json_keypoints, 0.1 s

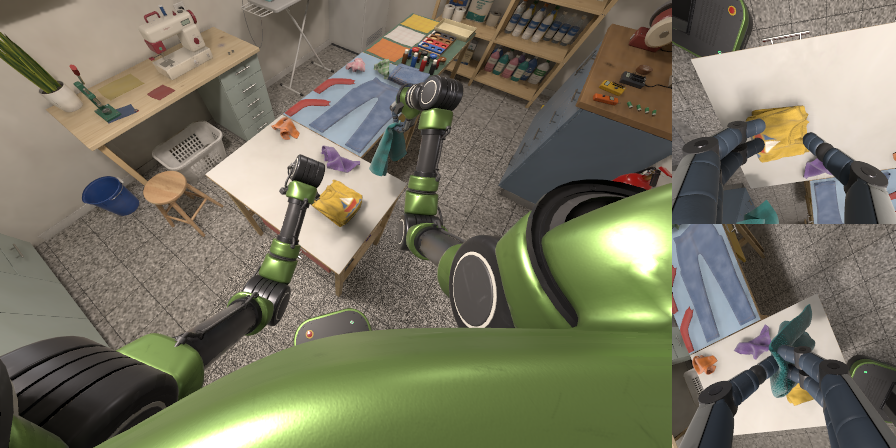R 673 -390 1239, 33 -9 -94, -90 -34 -28, 0, tips 0 -13 144, 12 2 147, -12 5 146. L 580 -36 1086, 10 -9 -99, 91 41 5, 41, tips 0 29 145, 12 -28 146, -12 -28 147. Base. Head -14 63. Camera 95 -20 1771, 44 -11 -89, -25 -97 0
{"right": {"points": [634.4, -378.5, 1351.8, 682.4, -386.4, 1241.7, 664.5, -393.2, 1236.1], "thumb": [0.0, -12.8, 144.3], "index": [11.5, 1.9, 146.6], "middle": [-11.5, 5.0, 146.2]}, "left": {"points": [568.2, -24.8, 1204.5, 607.9, -23.6, 1087.3, 552.7, -48.3, 1084.0], "thumb": [0.0, 29.4, 145.5], "index": [11.5, -28.4, 146.5], "middle": [-11.5, -28.3, 146.6]}, "base": [0.0, 0.0, 0.000], "head": [-0.251, 1.100]}

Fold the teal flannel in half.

{"right": {"points": [634.6, -378.3, 1351.8, 682.7, -386.1, 1241.6, 664.7, -392.9, 1236.1], "thumb": [0.0, 13.1, 130.4], "index": [11.5, -19.6, 134.3], "middle": [-11.5, -16.0, 135.1]}, "left": {"points": [568.4, -24.8, 1204.5, 608.0, -23.7, 1087.3, 553.1, -48.2, 1084.0], "thumb": [0.0, 29.1, 145.4], "index": [11.5, -28.4, 147.0], "middle": [-11.5, -28.5, 146.9]}, "base": [13.0, 54.4, -0.074]}
